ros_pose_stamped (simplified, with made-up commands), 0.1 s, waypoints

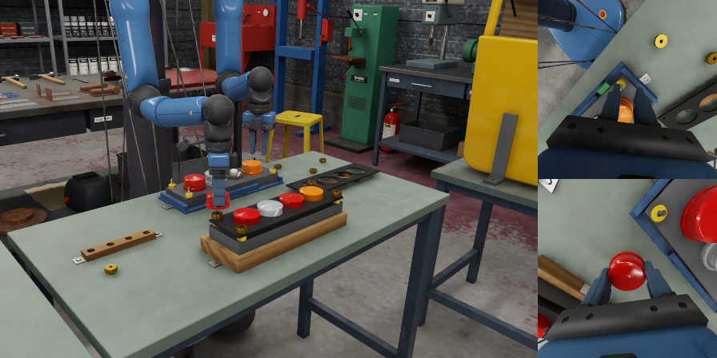R 447 -273 59, 0 -1 -100, -68 73 0, 57. L 345 41 88, 0 0 -100, 92 39 0, 26. Base. Camera 1170 -1112 525, -52 77 -35, 82 57 3
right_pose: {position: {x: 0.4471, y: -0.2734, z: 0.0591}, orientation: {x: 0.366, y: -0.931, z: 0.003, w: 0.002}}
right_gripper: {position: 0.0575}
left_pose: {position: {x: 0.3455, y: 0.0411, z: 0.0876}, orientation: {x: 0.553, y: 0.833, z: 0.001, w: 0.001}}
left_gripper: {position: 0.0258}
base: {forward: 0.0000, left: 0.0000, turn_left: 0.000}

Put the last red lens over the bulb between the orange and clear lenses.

right_pose: {position: {x: 0.4241, y: -0.2289, z: 0.0897}, orientation: {x: 0.370, y: -0.929, z: 0.000, w: 0.003}}
right_gripper: {position: 0.0496}
left_pose: {position: {x: 0.3879, y: 0.0898, z: 0.1012}, orientation: {x: 0.549, y: 0.836, z: 0.000, w: 0.001}}
left_gripper: {position: 0.0268}
base: {forward: -0.0003, left: 0.0002, turn_left: 0.001}
